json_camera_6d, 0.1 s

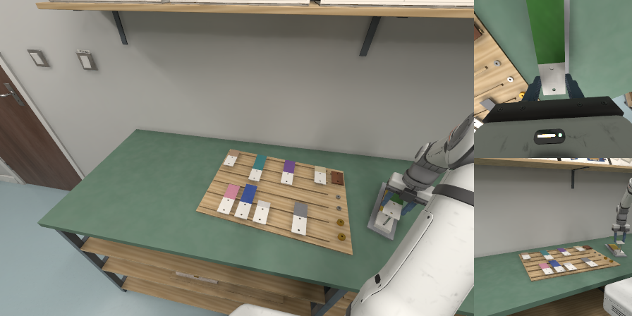R 543 169 706, 0 76 65, 78 41 -47, 49. Base. Camera 698, 0 -76 -65
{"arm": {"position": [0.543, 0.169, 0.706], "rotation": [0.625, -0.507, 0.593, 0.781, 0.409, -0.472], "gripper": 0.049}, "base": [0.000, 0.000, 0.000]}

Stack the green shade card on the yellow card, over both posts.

{"arm": {"position": [0.551, 0.170, 0.707], "rotation": [0.631, -0.504, 0.589, 0.775, 0.414, -0.477], "gripper": 0.038}, "base": [0.000, 0.000, 0.000]}
